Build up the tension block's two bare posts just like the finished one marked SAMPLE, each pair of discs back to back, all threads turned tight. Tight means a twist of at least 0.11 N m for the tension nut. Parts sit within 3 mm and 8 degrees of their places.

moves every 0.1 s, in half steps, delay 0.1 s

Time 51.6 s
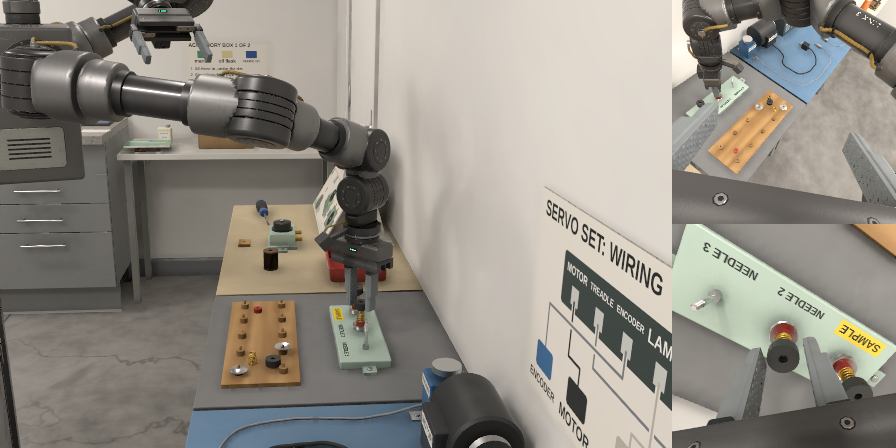C517 R514632560500600500413500550034e473536524 L427522599543558431415500447110e411489705

R500498500500386500500e506474510
R500500500500386500500
R500500500500388500500
R500500500500386500500
R500498500500388500500
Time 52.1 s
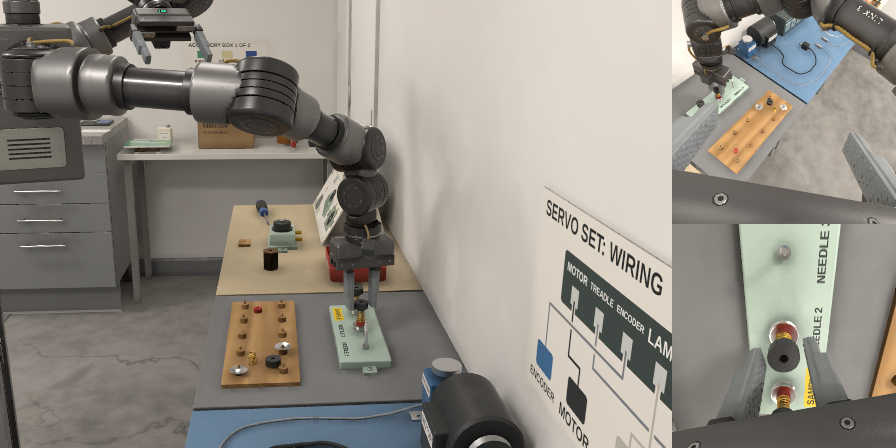C517 R514633560500600500414500450034e474531526 L427522599543558431415500447110e411489705

R500498500500388500500e499496502
R498500499500388500500
R500500500500388500500e500502500
R499500502500388500500e500504500
R500500500500388500500e498502499
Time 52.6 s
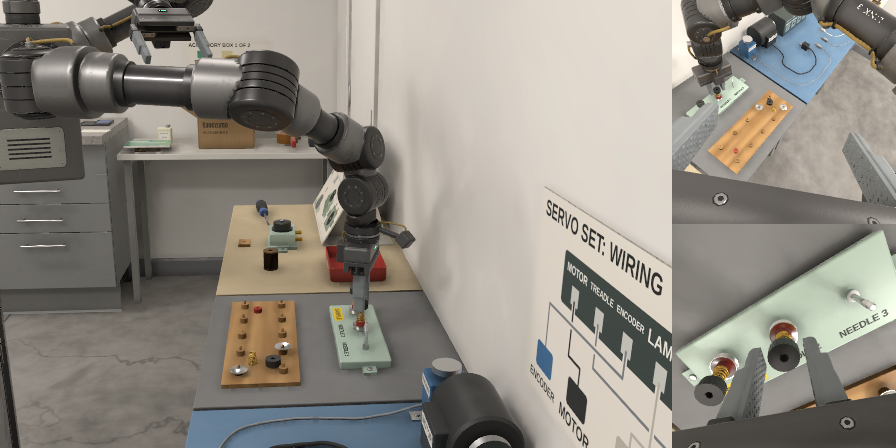C517 R514632560500600500499500400034e474530526 L427522599543558431415500447110e411489705

R500500500500388500500e500502500
R500500500500386500500e500502500
R498500499500386500500
R500498500500388500500e500498500
R500498500500388500500e499506496
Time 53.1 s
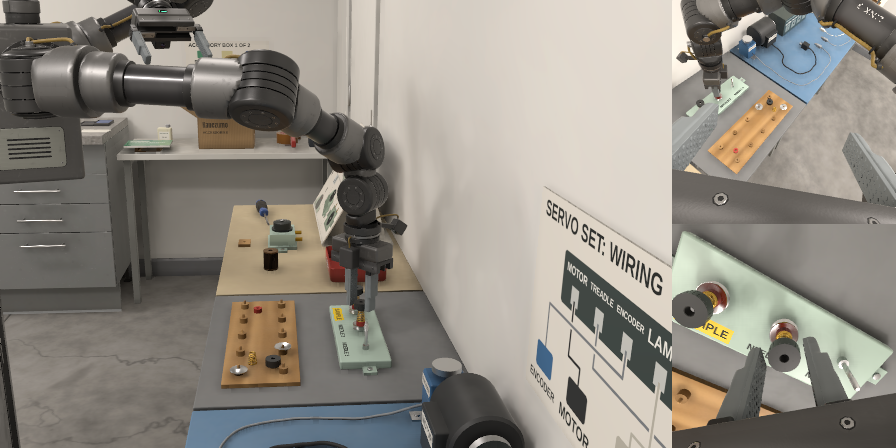C517 R514632560500600500586500449034e474529527 L427522599543558431415500447110e411489705

R500500500500388500500
R500500500500386500500e500500500
R500500500500386500500
R500500500500396500500
R499498502500434500500
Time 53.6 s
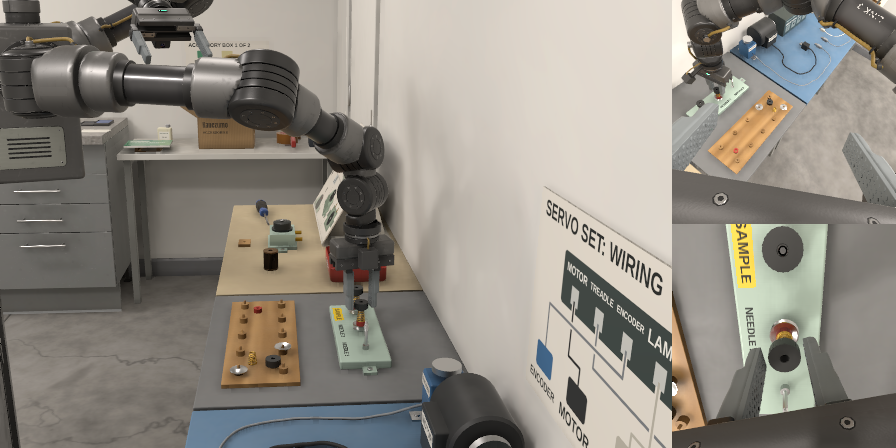C517 R514633560500600500589500547034e474528527 L427522599543558431415500447110e411489706

hold
hold
R501500498500500500486
hold
hold
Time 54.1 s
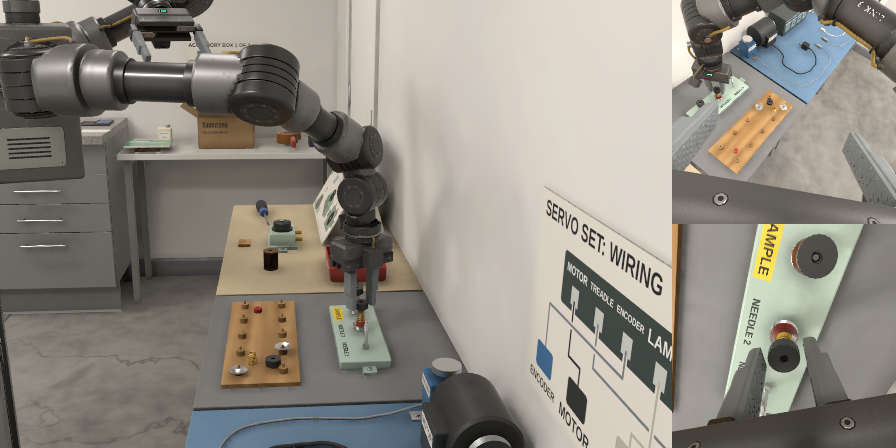C517 R514632560500600500583500556034e474527527 L427522599543558431415500447110e411489705

hold
hold
hold
R498500499500508500500
R498500499500546500500
R500500500500586500500
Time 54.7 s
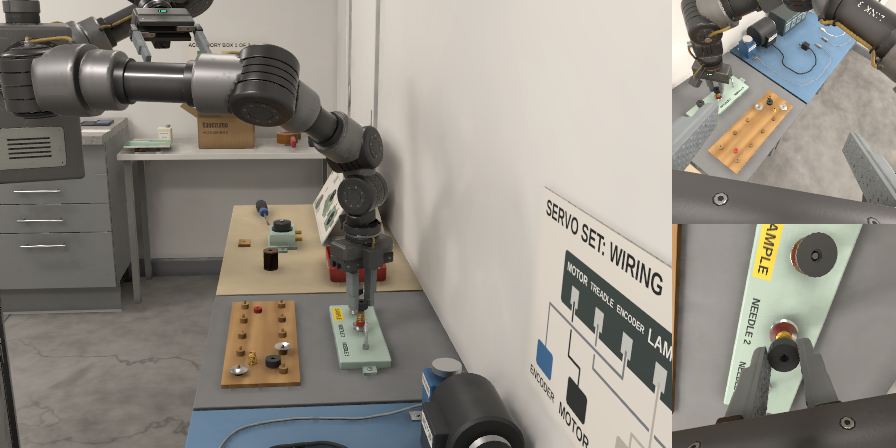C517 R514632560500600500586500551025e474528527 L427522599543558431415500447110e411489706

R500500500500606500500
R499500502502612501500
R499500502502612501500
R500500500500610500500
R500500500500610500500
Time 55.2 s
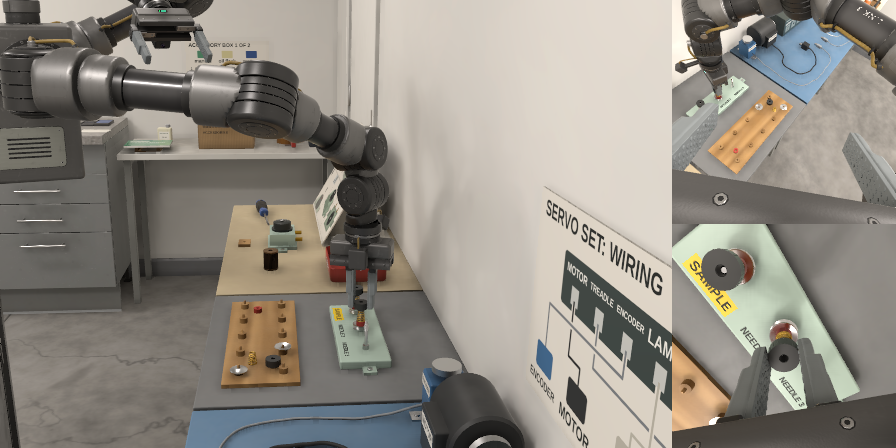C517 R514632560500600500590500457025e473535524 L427522599543558431415500447110e411489706

R500500500500612500500
R500500500500610500500
R500500500500612500500
R500500500500612500500e499512498
R500500500500610500500e499502498
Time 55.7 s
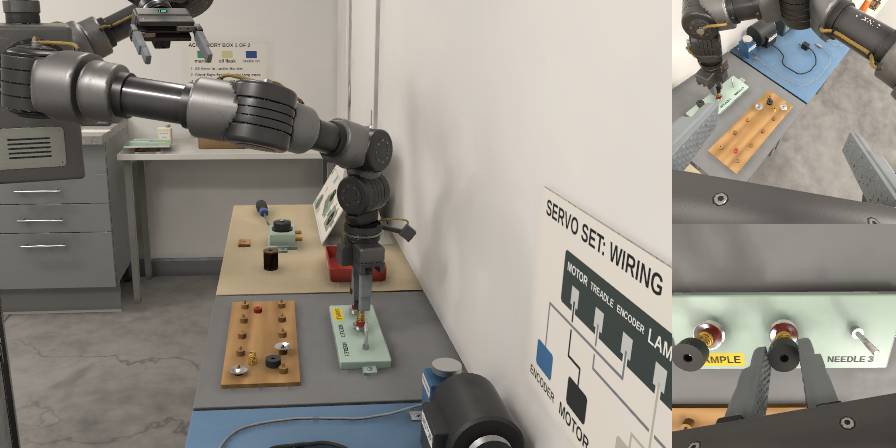C517 R514632560500600500510500400025e472540523 L427522599543558431415500447110e411489705

R500500500500610500500
R500500500500612500500e500500500
R500500500500612500500e500494500
R500500500500612500500e500496500
R500500500500610500500e499500498
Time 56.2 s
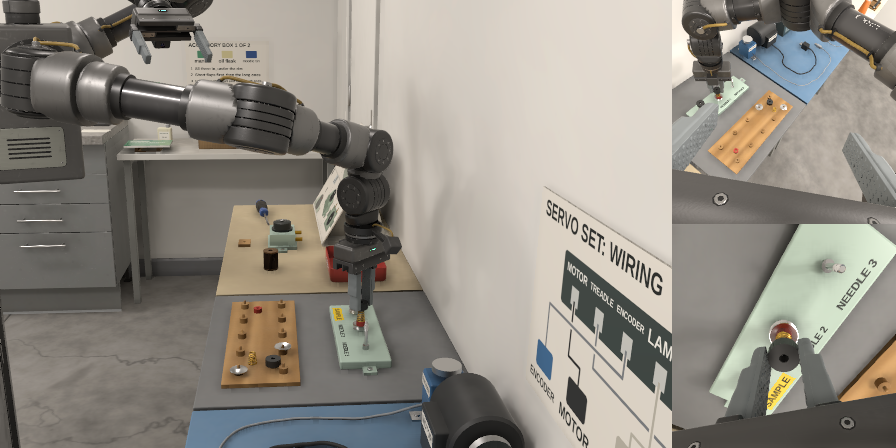C517 R514632560500600500420500439025e472540523 L427522599543558431415500447110e411489706

R498500499498612499500
R498500499498612499500e501498502
R498500499500610500500
R498500499500610500500e500498500
R498500499500612500500e500498500
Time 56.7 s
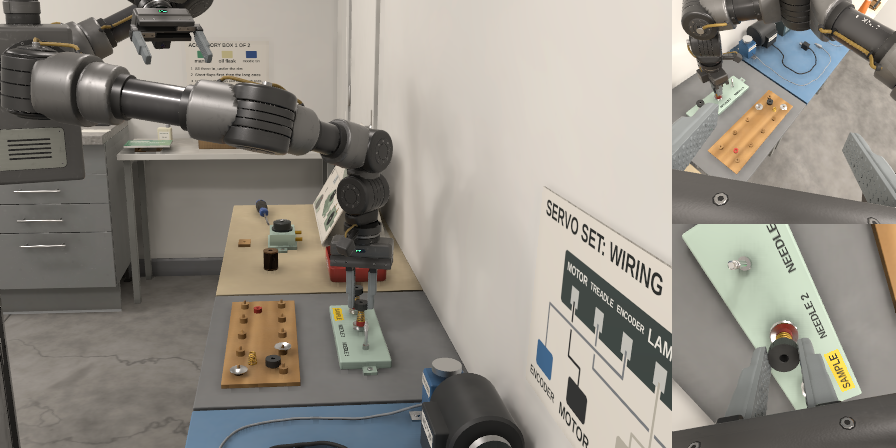C517 R514632560500600500407500536025e472540523 L427522599543558431415500447110e411489706

R498500499500612500500e500496500
R498500499500612500500
R498500499500610500500e500500500
R498498499500606500500
R498498499500576500500
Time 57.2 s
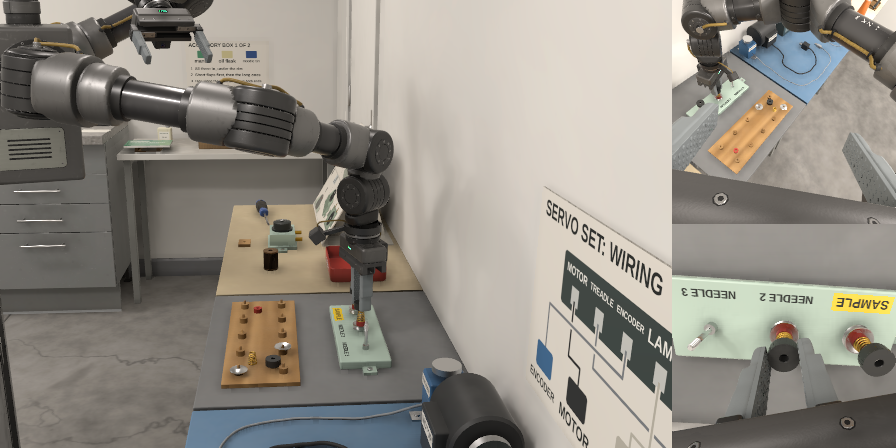C517 R514632560500600500482500598025e472540523 L427522599543558431415500447110e411489706

R498498499500542500510
R498498499500518500509
hold
R499500502
hold
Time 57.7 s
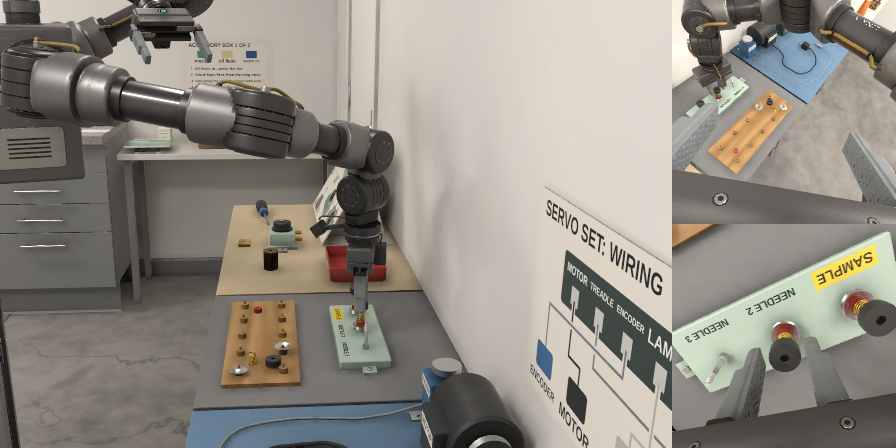C517 R513632560500600500511500599035e472541522 L427522599543558431415500447110e411489705

hold
hold
hold
hold
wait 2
R500500500500454500500
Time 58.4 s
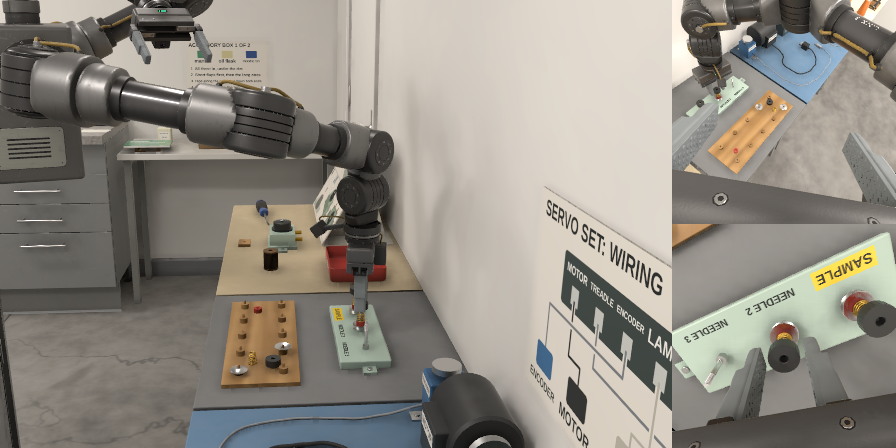C517 R514632560500600500511500599034e472542523 L427522599543558431415500447110e411489705

R500500500500408500500e503482503
R500498500500388500500
R500498500500388500500
R500498500500388500500e503478505
R500500500500388500500
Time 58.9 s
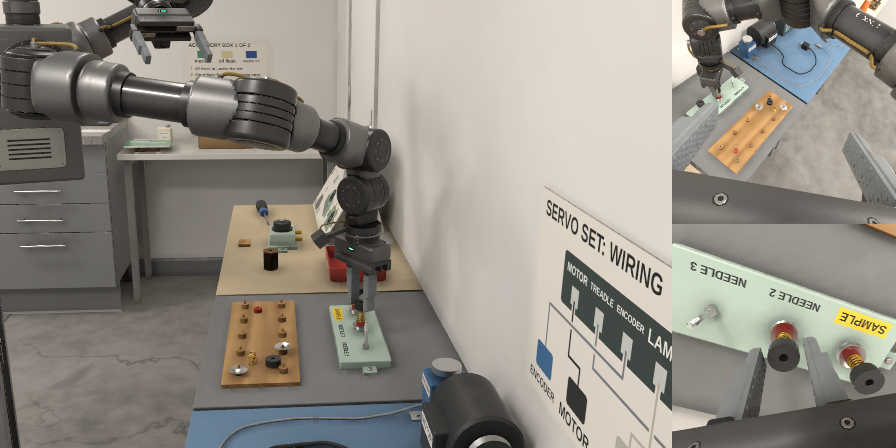C517 R514632560500600500425500566034e473537524 L427522599543558431415500447110e411489706

R500498500500388500500
R500500500500386500500e504476509
R499498502500386500500
R498498501500386500500
R498500499500388500500
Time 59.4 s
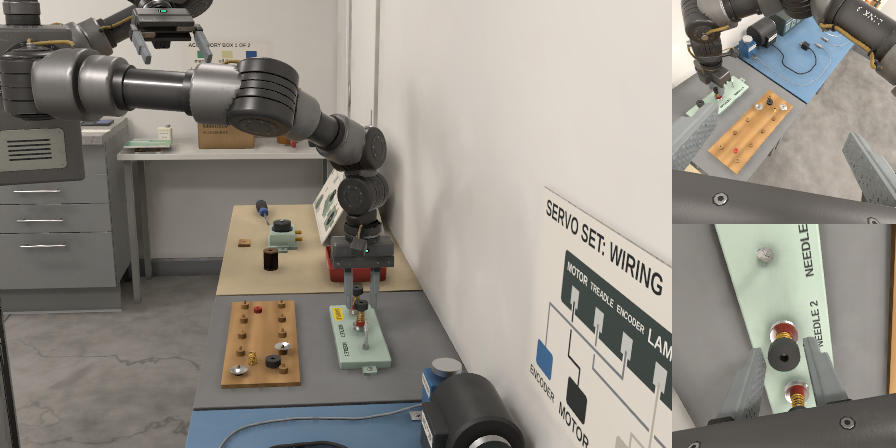C517 R513632560500600500405500469034e474531526 L427522599543558431415500447110e411489706

R501500498500388500500e499496502
R500500500500388500500
R500500500500388500500e502504499
R500500500500386500500
R500500500500388500500e502500501
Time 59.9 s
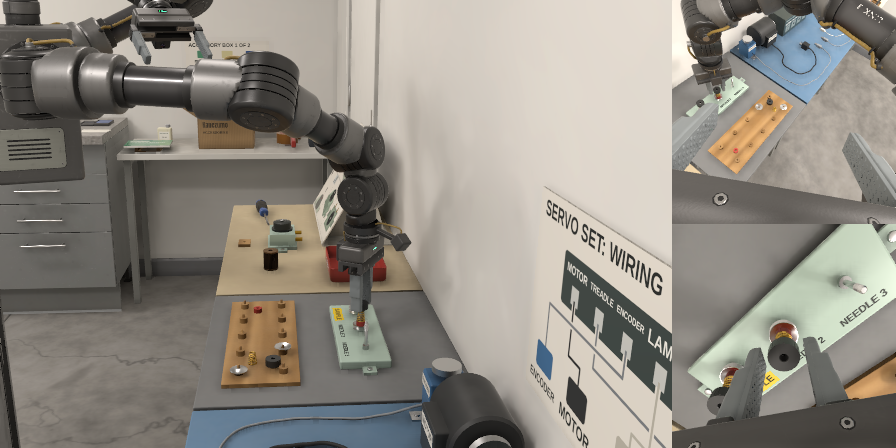C517 R514633560500600500479500402034e474530526 L427523599543558431415500447110e411489706

R499498502500388500500e500502500
R500500500500388500500
R500500500500386500500e502500501
R500498500500386500500e499506496
R498500499500388500500
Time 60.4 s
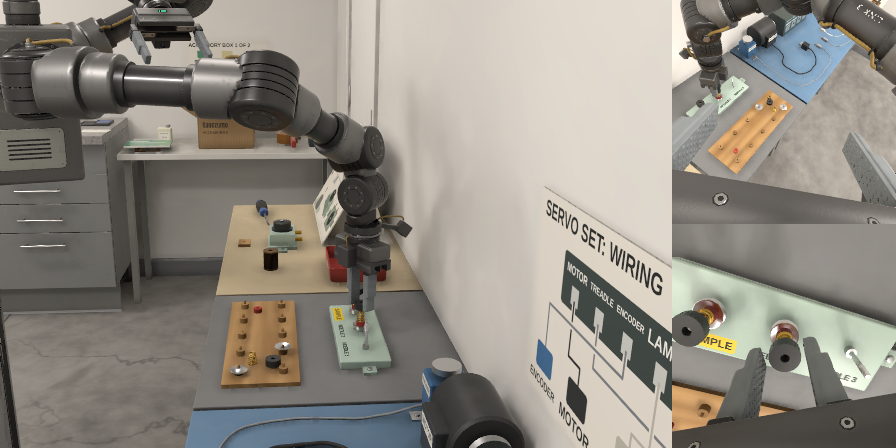C517 R514632560500600500573500432034e474530526 L427522599543558431415500447110e411489706

R500500500500386500500e502500501
R500500500500386500500e501504498
R500500500500388500500
R501500498500386500500e502496501
R500498500500394500500
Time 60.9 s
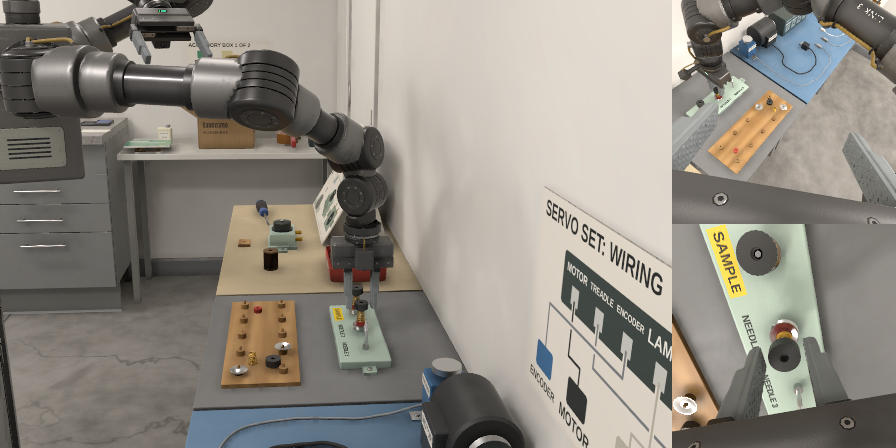C517 R514632560500600500596500530034e474529527 L427522599543558431415500447110e411489705

R498500499500434500500
R499498502500476500500
hold
R500500500500500500486
hold
hold
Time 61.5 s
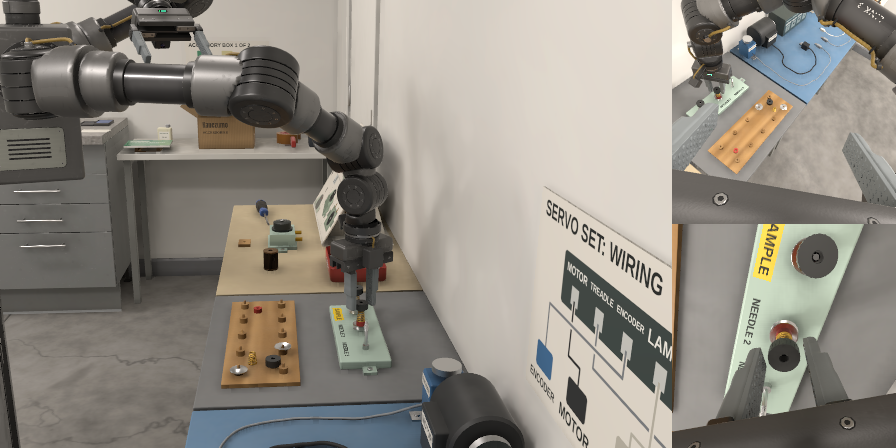C517 R514632560500600500583500556034e474528527 L427522599543558431415500447110e411489706

hold
hold
hold
R500500500500508500500
R500500500500546500500
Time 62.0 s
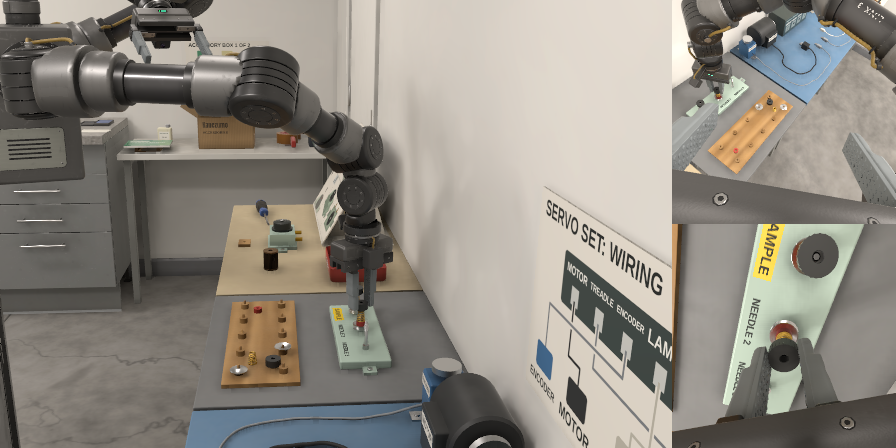C517 R514632560500600500584500554025e474528527 L427522599543558431415500447110e411489706

R500500500500586500500
R500500500500608500500
R500500500500612500500
R498498499502612501500
R498498499502610501500
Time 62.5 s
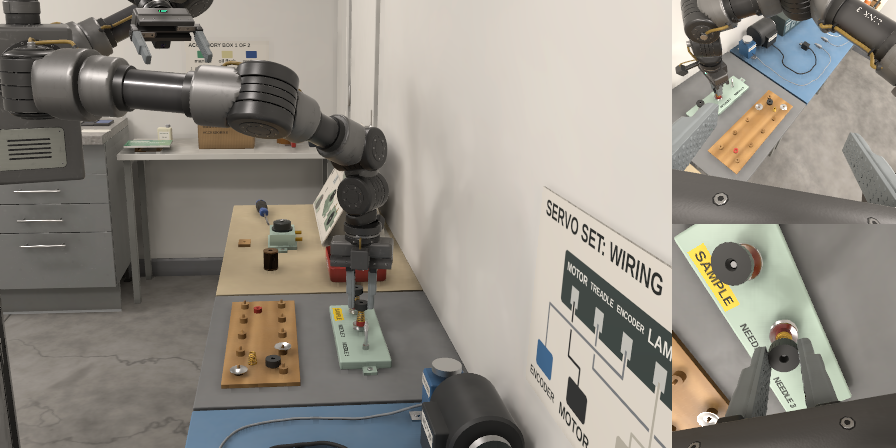C517 R514632560500600500594500466025e473534524 L427522599543558431415500447110e411489706

R498498499500610500500
R498498499500612500500
R498498499500612500500
R498498499500612500500
R498498499500610500500e500506500
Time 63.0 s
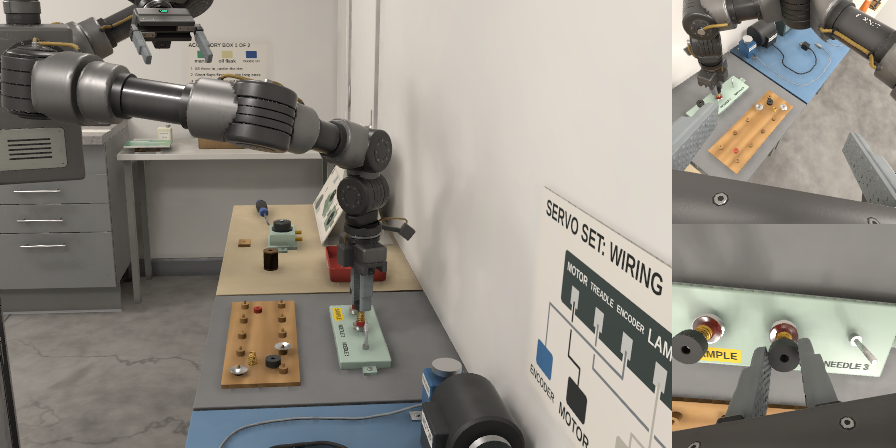C517 R514632560500600500521500402025e472540523 L427522599543558431415500447110e411489706

R498498499500612500500
R498498499500610500500e500496500
R498498499500610500500
R498498499500610500500e499498498
R498498499500612500500e503494503
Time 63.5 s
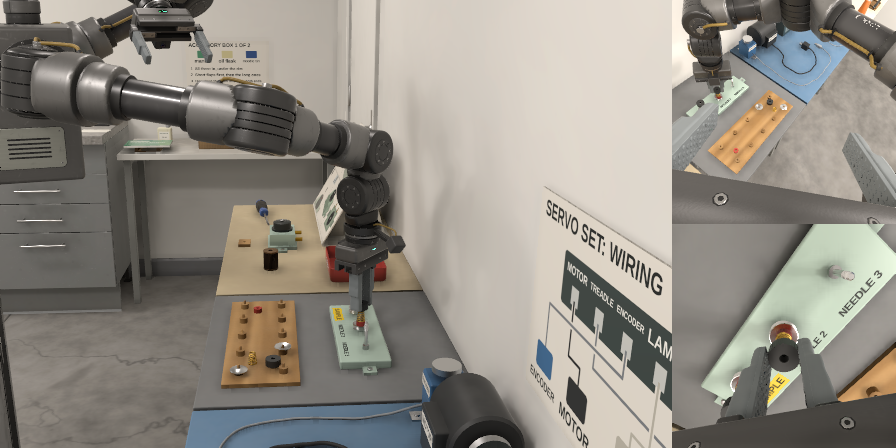C517 R514633560500600500427500432025e472540523 L427522599543558431415500447110e411489706

R498498499500610500500
R498498499500610500500e500500500
R498498499500612500500e500498500
R498498499500612500500e500494500
R500498500500612500500
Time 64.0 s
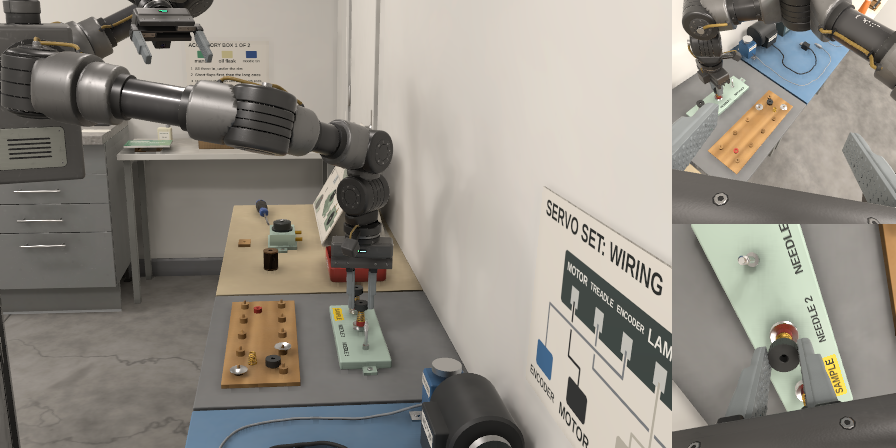C517 R514633560500600500404500527025e472540523 L427522599543558431415500447110e411489706

R500498500500610500500e501498502
R500498500500612500500
R500498500500612500500e500496500
R500498500500612500500
R500498500500604500500e500496500
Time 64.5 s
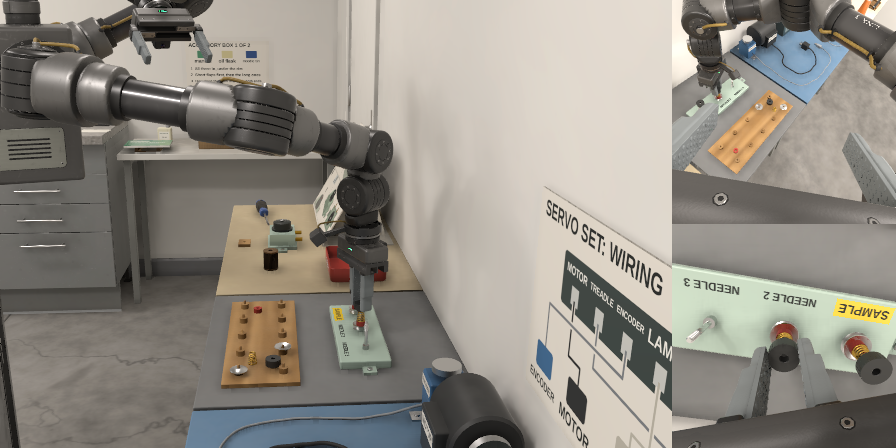C517 R514633560500600500473500596025e472541523 L427522599543558431415500447110e411489706

R500498500500574500500
R500498500500540500510
R500498500500518500509
hold
hold
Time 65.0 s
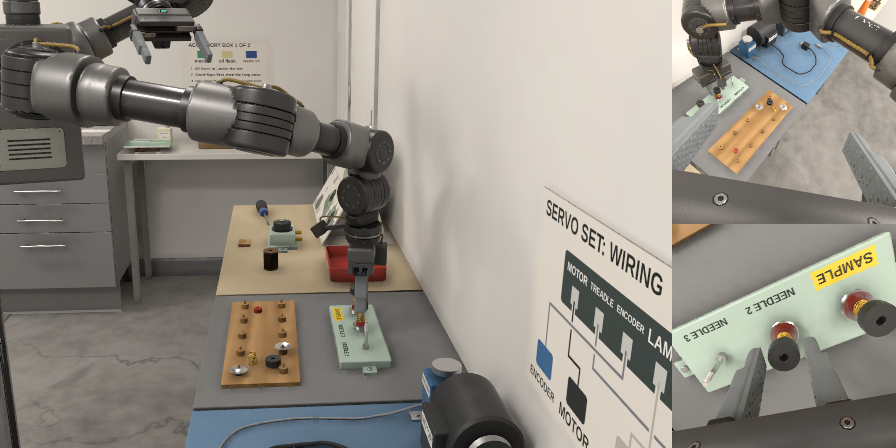C517 R514632560500600500510500599034e472541523 L427522599543558431415500447110e411489706

hold
hold
R498500499500454500500
R498500499500410500500e505480505
R500498500500394500500
R499498502500392500500
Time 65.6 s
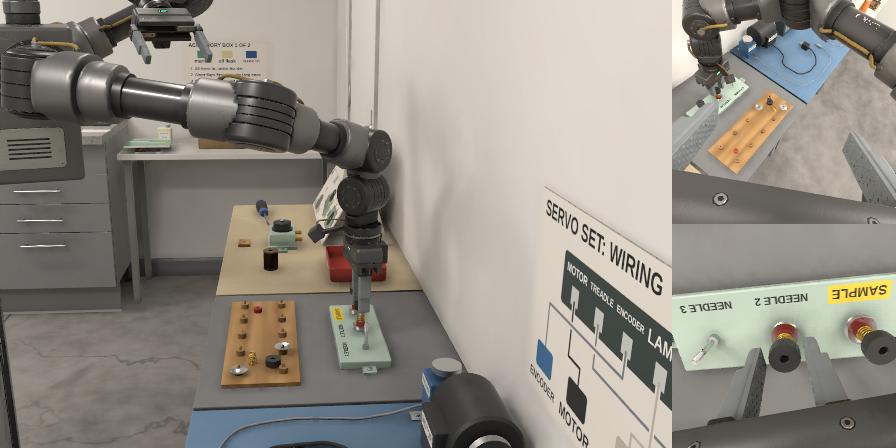C517 R514632560500600500460500592034e473537524 L427522599543558431415500447110e411489706

R500500500500390500500
R500500500500390500500e502476507
R500500500500390500500
R499498502500392500500
R499498502500392500500
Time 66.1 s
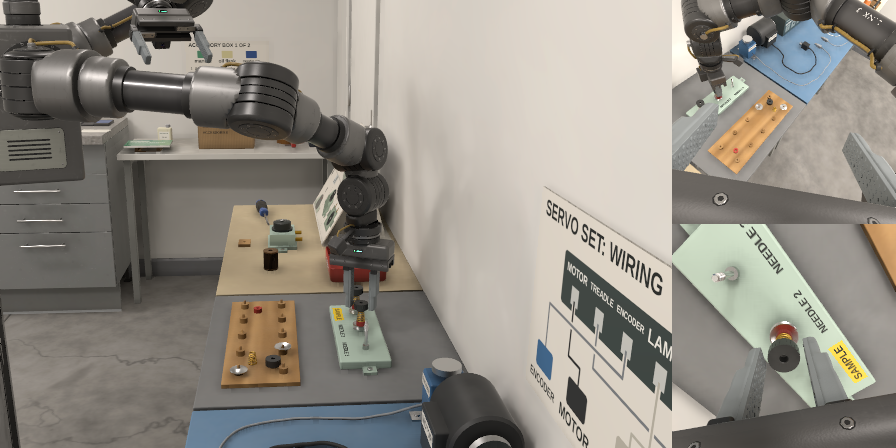C517 R514632560500600500401500515034e474532525 L427522599543558431415500447110e411489706

R498500499500392500500
R500498500500392500500
R500498500500392500500e502498501
R500500500500392500500e501508496
R501502498500390500500
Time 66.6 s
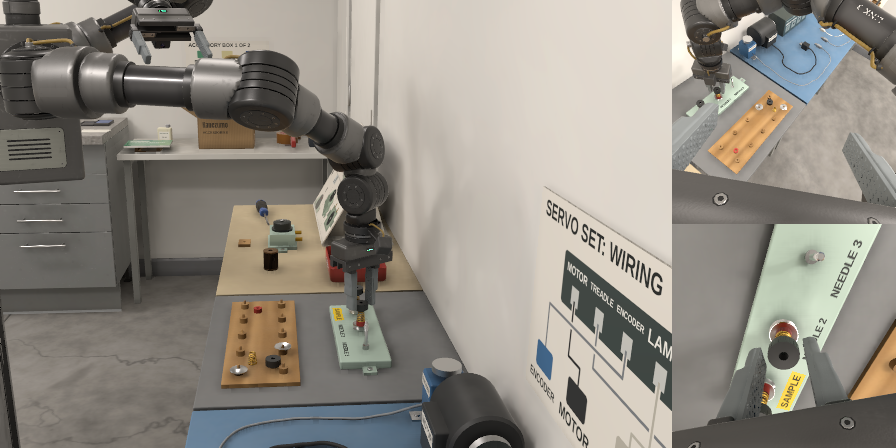C517 R513632560500600500434500425034e474530526 L427522599543558431415500447110e411489706

R501500498500390500500e501502498
R499498502500390500500
R500500500500390500500e500500500
R500500500500392500500e502500501
R500500500500392500500e498500499
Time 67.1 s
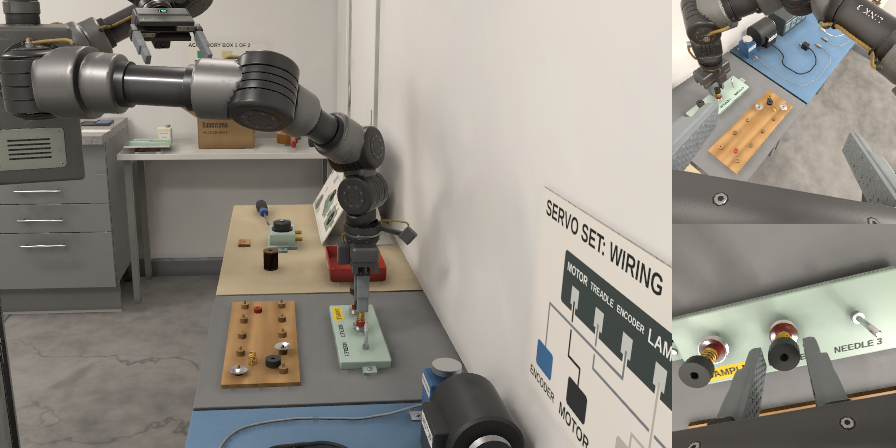C517 R514632560500600500529500404034e474530526 L427522599543558431415500447110e411489706

R500500500500392500500e499504498
R500498500500392500500e501504496
R500498500500392500500
R498500499500390500500e498498499
R499500502500398500500
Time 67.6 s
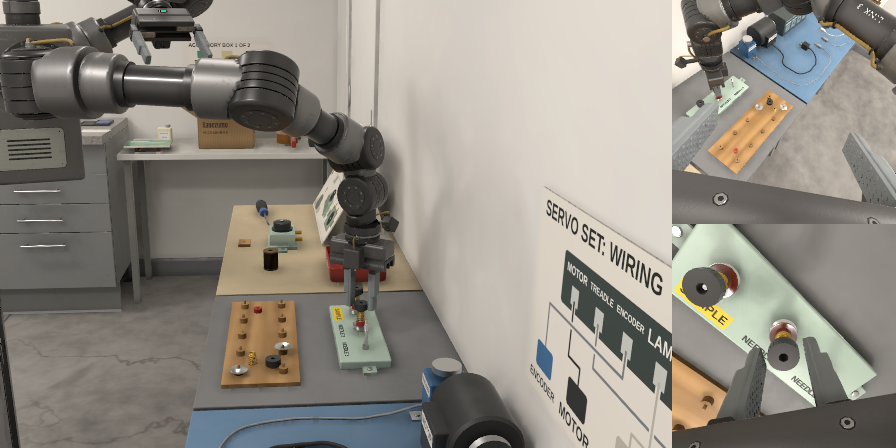C517 R514632560500600500596500472034e474529526 L427522599543558431415500447110e411489706

R500500500500436500500
R500498500500476500500
hold
R500500500500500500482
hold
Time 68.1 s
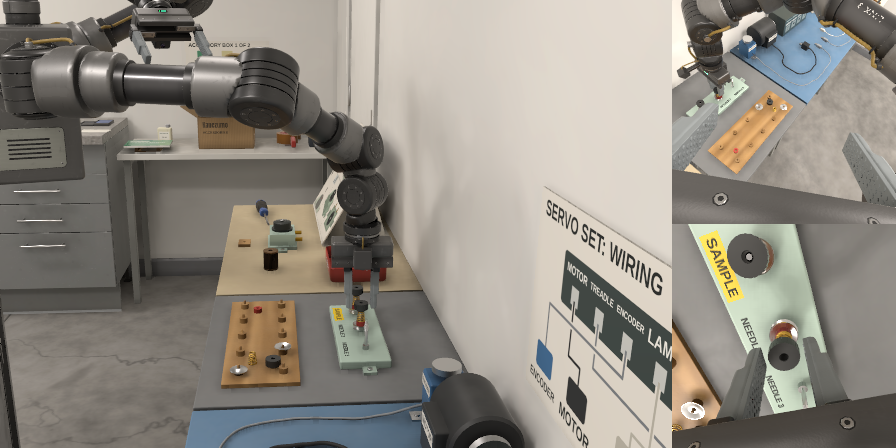C517 R514632560500600500600500501034e474529527 L427522599543558431415500447110e411489706

hold
hold
R499500502500508500500
R499500502500544500500
R499500502500584500500
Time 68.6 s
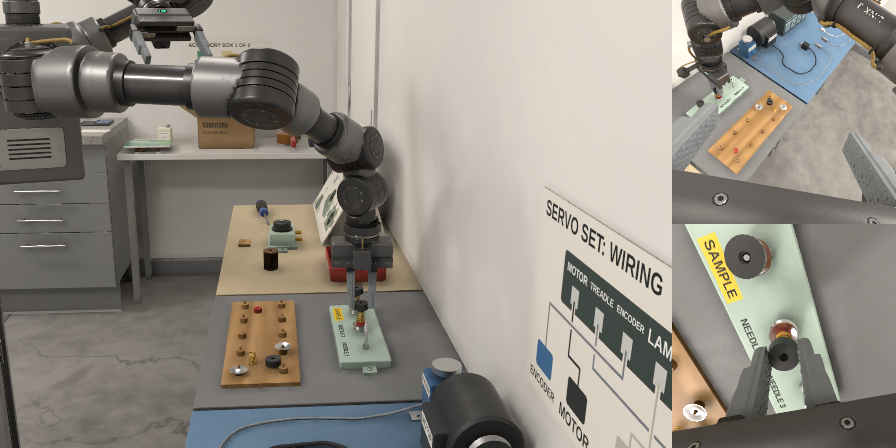C517 R514632560500600500599500488024e474530526 L427522599543558431415500447110e411489706

R500500500502604501500
R500500500502606501500
R500500500500608500500
R500500500500606500500
R500500500500606500500
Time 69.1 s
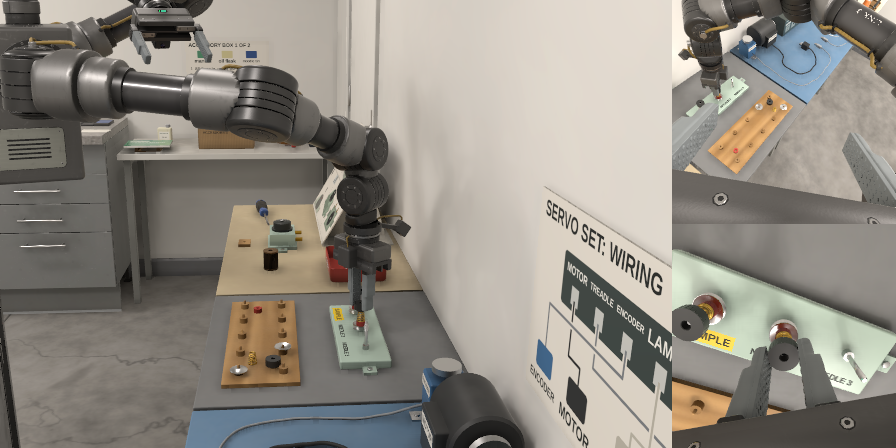C517 R514632560500600500546500411024e473536524 L427522599543558431415500447110e411489706

R500500500500606500500
R500500500500606500500
R500500500500608500500
R500500500500608500500e497502497
R500498500500606500500
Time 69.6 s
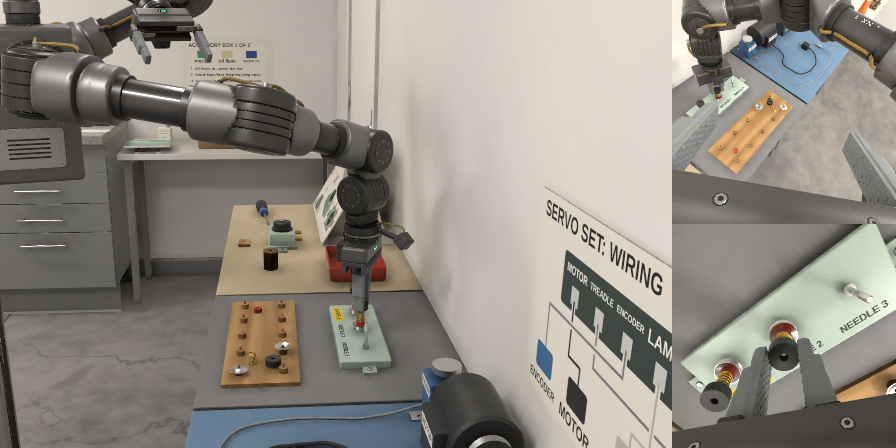C517 R514632560500600500452500412024e472540523 L427522599543558431415500447110e411489706

R500498500500606500500e500496500
R500498500500606500500
R500498500501606498500e502498499
R500498500500606500500e499496498
R500498500500606500500e500494500
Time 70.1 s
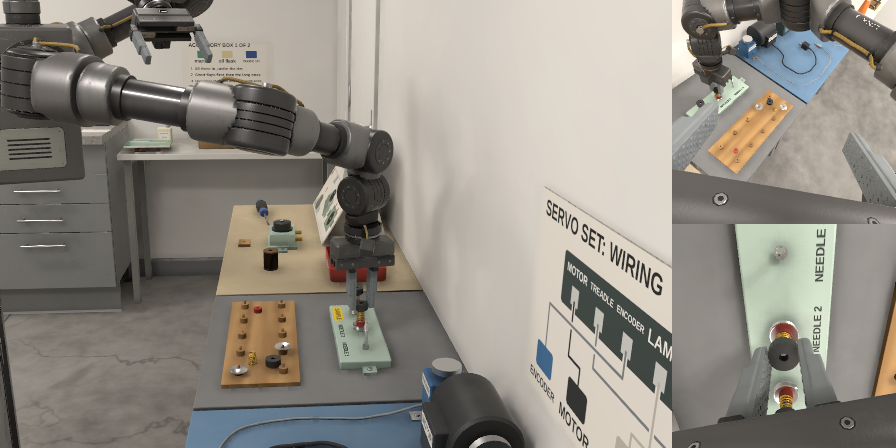C517 R514632560500600500400500491024e472540523 L427522599543558431415500447110e411489706

R498498499500608500500
R498498499500608500500e502498501
R498498499500606500500
R498498499500590500500e502496501
R498498499500574500500
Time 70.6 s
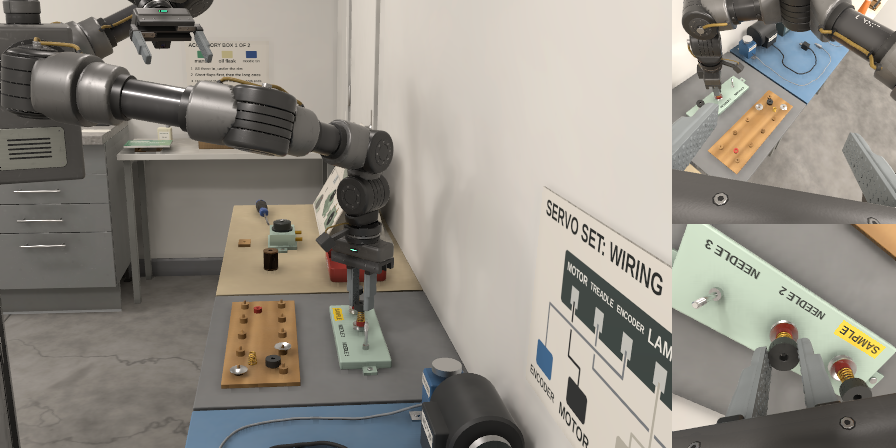C517 R514633560500600500434500575024e472540523 L427523599543558431415500447110e411489706

R498498499500568500500
R498498499500568500500e503496503
R498498499500568500500
R500498500500564500500
R500498500500542500500
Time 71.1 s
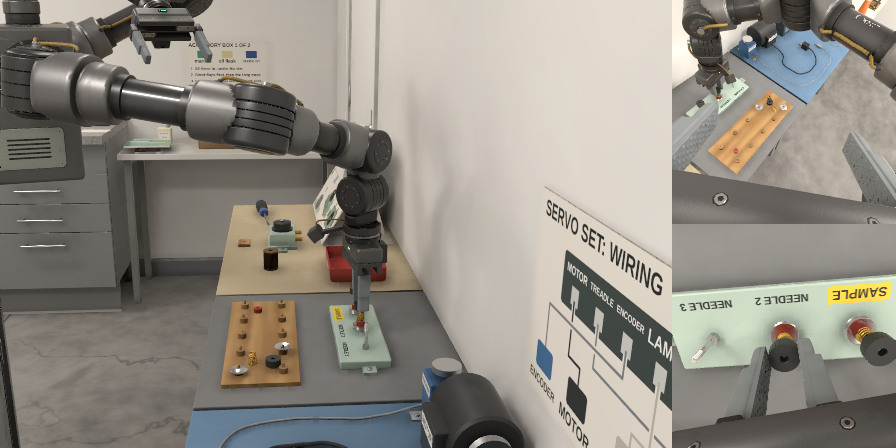C517 R513632560500600500488500599026e472541522 L427522599543558431415500447110e411489706

hold
hold
hold
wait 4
R500498500500522500500
R500498500500540500500
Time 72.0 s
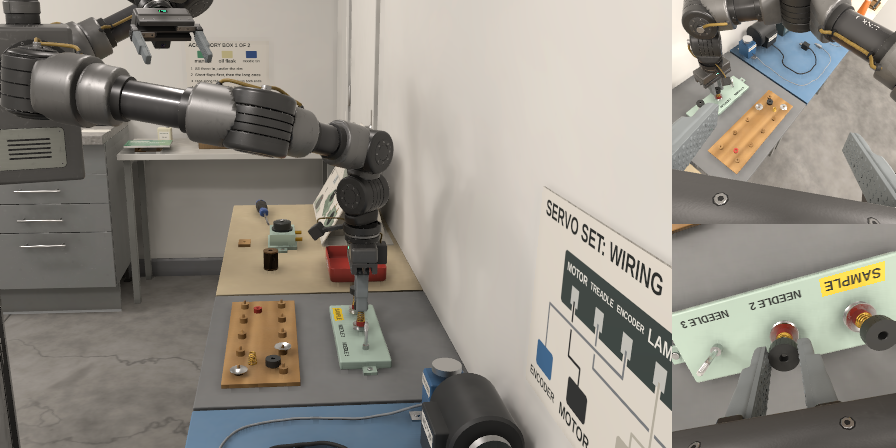C517 R514632560500600500496500600025e472541522 L427522599543558431415500447110e411489706

R500498500500532500500
hold
hold
R498498499500500500512
hold
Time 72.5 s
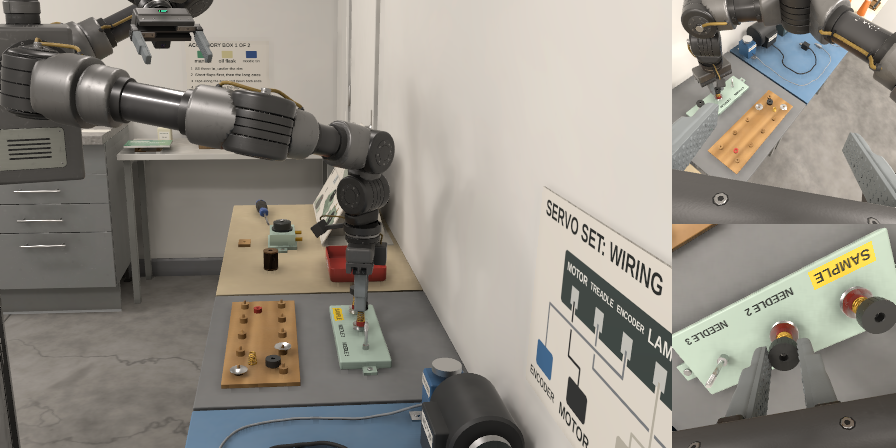C517 R514632560500600500514500599024e472542522 L427522599543558431415500447110e411489706

hold
hold
hold
hold
R500498500
R500484500501496498500
